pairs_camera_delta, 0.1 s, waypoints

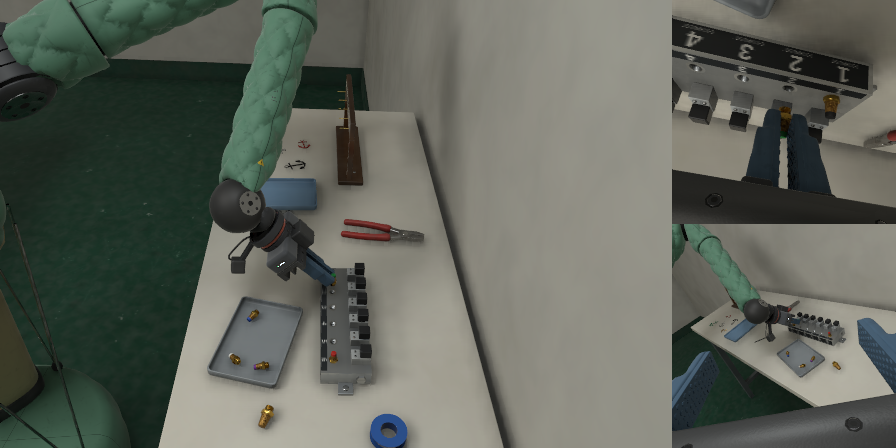R -372 87 402, 63 -29 72, 73 51 -44, 110. L -17 91 1003, 67 58 47, -2 -62 78, 8. Camera 1563, 5 -78 -62

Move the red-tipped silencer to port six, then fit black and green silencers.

R: position x=+0 y=+0 z=+0 rotation rx=+0.0 ry=+0.1 rz=-0.1 | L: position x=+0 y=+14 z=+11 rotation rx=+0.1 ry=-0.6 rz=-0.1 grip=-8
